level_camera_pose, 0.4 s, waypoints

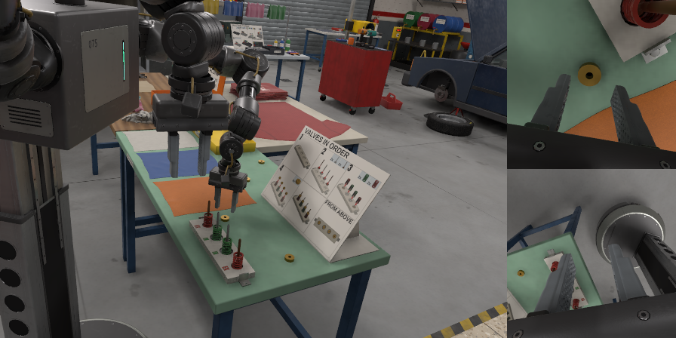R -78 285 612, 0 100 0, -93 0 -36, 36. L -19 647 1131, 0 100 0, -95 0 31, 44. Base. Camera 697, 4 41 91, 99 -11 0
R481571403500600500407500464036 L495662533500600500405500531044 B500500500

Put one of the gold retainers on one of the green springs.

L496671533500600500405500531044
